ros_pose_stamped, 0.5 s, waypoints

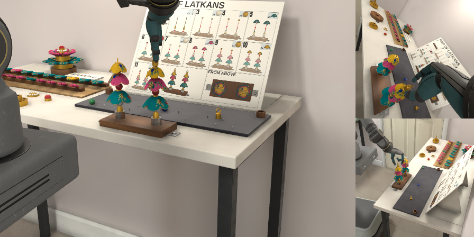R 454 -118 174, 3 2 -100, 89 45 3, 15, tips 13 20 105, 12 59 105, 5 36 62. Camera -422 -512 344, 89 35 -31, 36 -93 0
pose: {position: {x: 0.4538, y: -0.1183, z: 0.1737}, orientation: {x: 0.522, y: 0.853, z: 0.015, w: 0.008}}
gripper: {position: 0.0153}
thumb: {thumb_x: 0.0125, thumb_y: 0.0200, thumb_z: 0.1045}
index: {index_x: 0.0124, index_y: 0.0593, index_z: 0.1051}
middle: {middle_x: 0.0051, middle_y: 0.0365, middle_z: 0.0621}

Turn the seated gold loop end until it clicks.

pose: {position: {x: 0.4533, y: -0.1182, z: 0.1684}, orientation: {x: 0.766, y: 0.643, z: 0.011, w: 0.012}}
gripper: {position: 0.0150}
thumb: {thumb_x: 0.0125, thumb_y: 0.0195, thumb_z: 0.1046}
index: {index_x: 0.0121, index_y: 0.0587, index_z: 0.1049}
middle: {middle_x: 0.0047, middle_y: 0.0369, middle_z: 0.0619}
